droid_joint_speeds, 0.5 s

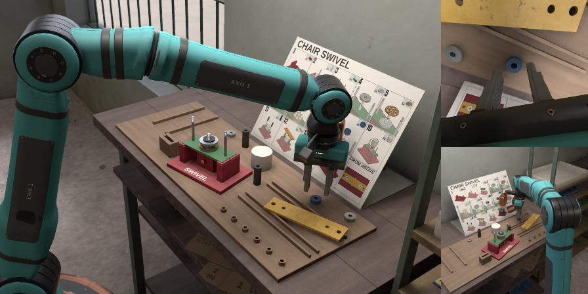R joints 36 10 97 0 72 -65, 615 -406 54, 1 0 -100, -48 88 0, 35. Camera -212 -989 757, 57 63 -52, 74 -67 0

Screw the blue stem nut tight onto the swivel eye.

[0.00, 0.02, 0.05, 0.00, -0.07, 0.00, 0.69]
